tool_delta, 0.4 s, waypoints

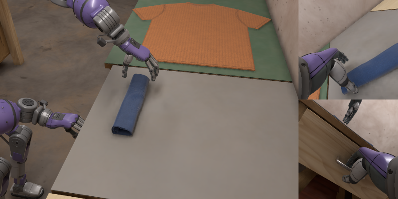R -235 807 798, 54 84 -9, 82 -55 -14, 32, tips 15 23 125, 21 70 125, 4 71 125, -13 71 121. L -33 611 903, 1 100 0, -99 1 17, 90, tips 15 5 124, 21 -99 125, 4 -99 125, -13 -100 122. Base. Camera 1508, 0 62 78, 100 -1 0

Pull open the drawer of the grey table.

R499500504500500500494t500504500i500497500m500496500r500497500 L500500500500500500501t500501500i500500500m500500500r500500500
